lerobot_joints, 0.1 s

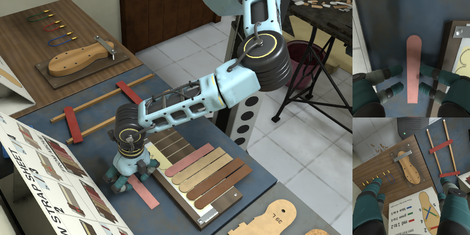R joints 111 16 -93 77 109 -97 -27, 490 -27 1149, 0 0 -100, 0 100 0, 112, tips 19 -66 131, 19 66 131, -19 66 131, -19 -66 131. L joints 68 78 -97 86 87 -61 37, 421 482 826, 1 0 -100, -89 -45 -1, 26, tips 19 21 109, 19 -21 109, -19 -22 109, -19 21 109. Torso joints 741. Base. Camera 475 974 1590, -21 -66 -72, -97 24 6
{"right_j1.pos": 110.7, "right_j2.pos": 15.7, "right_j3.pos": -92.7, "right_j4.pos": 77.5, "right_j5.pos": 108.9, "right_j6.pos": -97.2, "right_j7.pos": -27.4, "right_grip.pos": 100, "right_thumb_x.pos": 18.6, "right_thumb_y.pos": -65.8, "right_thumb_z.pos": 131.2, "right_index_x.pos": 18.6, "right_index_y.pos": 65.7, "right_index_z.pos": 131.2, "right_middle_x.pos": -18.6, "right_middle_y.pos": 65.7, "right_middle_z.pos": 131.2, "right_ring_x.pos": -18.6, "right_ring_y.pos": -65.7, "right_ring_z.pos": 131.2, "left_j1.pos": 68.5, "left_j2.pos": 77.6, "left_j3.pos": -97.3, "left_j4.pos": 86.3, "left_j5.pos": 86.7, "left_j6.pos": -60.9, "left_j7.pos": 36.6, "left_grip.pos": 23, "left_thumb_x.pos": 18.5, "left_thumb_y.pos": 20.8, "left_thumb_z.pos": 109.2, "left_index_x.pos": 18.6, "left_index_y.pos": -21.0, "left_index_z.pos": 109.2, "left_middle_x.pos": -18.6, "left_middle_y.pos": -21.7, "left_middle_z.pos": 109.2, "left_ring_x.pos": -18.6, "left_ring_y.pos": 21.3, "left_ring_z.pos": 109.1, "t1.pos": 741.1, "forward.pos": 0.0, "left.pos": 0.0, "turn_left.pos": 0.0}

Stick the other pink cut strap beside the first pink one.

{"right_j1.pos": 110.7, "right_j2.pos": 15.7, "right_j3.pos": -92.7, "right_j4.pos": 77.6, "right_j5.pos": 108.9, "right_j6.pos": -97.1, "right_j7.pos": -27.4, "right_grip.pos": 100, "right_thumb_x.pos": 18.6, "right_thumb_y.pos": -65.8, "right_thumb_z.pos": 131.2, "right_index_x.pos": 18.6, "right_index_y.pos": 65.7, "right_index_z.pos": 131.2, "right_middle_x.pos": -18.6, "right_middle_y.pos": 65.7, "right_middle_z.pos": 131.2, "right_ring_x.pos": -18.6, "right_ring_y.pos": -65.7, "right_ring_z.pos": 131.2, "left_j1.pos": 68.1, "left_j2.pos": 77.5, "left_j3.pos": -97.4, "left_j4.pos": 86.2, "left_j5.pos": 86.7, "left_j6.pos": -60.5, "left_j7.pos": 37.2, "left_grip.pos": 23, "left_thumb_x.pos": 18.5, "left_thumb_y.pos": 20.6, "left_thumb_z.pos": 109.1, "left_index_x.pos": 18.6, "left_index_y.pos": -21.5, "left_index_z.pos": 108.9, "left_middle_x.pos": -18.6, "left_middle_y.pos": -21.6, "left_middle_z.pos": 110.0, "left_ring_x.pos": -18.6, "left_ring_y.pos": 21.1, "left_ring_z.pos": 109.0, "t1.pos": 741.1, "forward.pos": 0.1, "left.pos": -0.1, "turn_left.pos": 0.0}
